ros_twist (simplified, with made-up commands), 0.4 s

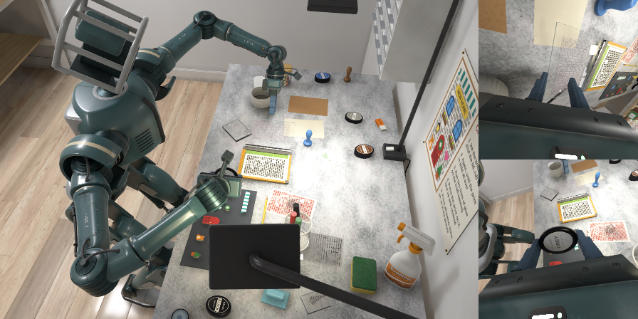R 397 -146 214, -3 79 -61, 100 3 -1, 69. L 468 340 65, 2 -47 -88, 2 -88 47, 40. Base. Camera 590 -864 1086, -14 67 -73, 98 19 -2

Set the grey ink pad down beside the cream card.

right_twist: {linear: {x: 0.005, y: 0.226, z: 0.025}, angular: {x: 0.97, y: 0.07, z: 0.15}}
right_gripper: {position: 0.062}
left_twist: {linear: {x: -0.027, y: -0.088, z: 0.180}, angular: {x: -0.35, y: -0.01, z: 0.03}}
left_gripper: {position: 0.072}
cmd_vel: {linear: {x: 0.000, y: 0.000}, angular: {z: 0.000}}
